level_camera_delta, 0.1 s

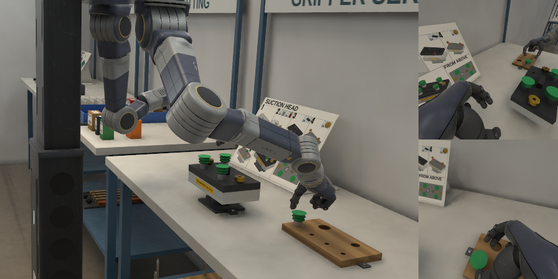R 275 427 1264, -24 85 47, 89 0 45, 51, tips 15 14 124, 24 80 125, 6 80 125, -10 40 66, -21 39 60. L 24 365 1688, -9 80 -60, -99 0 15, 44, tips 15 -18 124, 23 -76 125, 6 -76 125, -10 -40 66, -22 -39 60. Base. Camera 514, 1 21 98, 100 -6 0

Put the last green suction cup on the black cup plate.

R496510509500500500501t500499500i500499500m500500500r500500500l501500500 L500500500500500500499t500500500i501500499m500499500r500500500l500500500 B500500500
